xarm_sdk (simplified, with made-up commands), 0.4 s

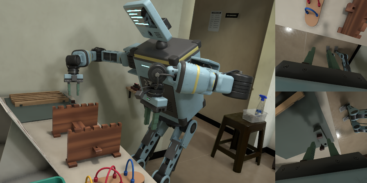R 430 -386 102, 10 26 -96, -93 37 0, 39. L 482 314 182, 0 -1 -100, -20 -98 1, 39. Base. Camera 1124 865 546, -68 -68 -27, -72 68 10
right.set_servo_cartesian([430.4, -386.0, 102.0, 179.7, 16.3, -111.6])
right.set_gripper_position(300)
left.set_servo_cartesian([482.3, 313.9, 181.9, 179.6, -0.3, -11.4])
left.set_gripper_position(300)
base.move(0.0, 0.0, 0.0)

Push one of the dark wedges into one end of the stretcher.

right.set_servo_cartesian([429.2, -388.8, 87.9, 179.7, 16.3, -112.6])
left.set_servo_cartesian([482.7, 314.1, 181.5, 179.6, -0.2, -11.4])
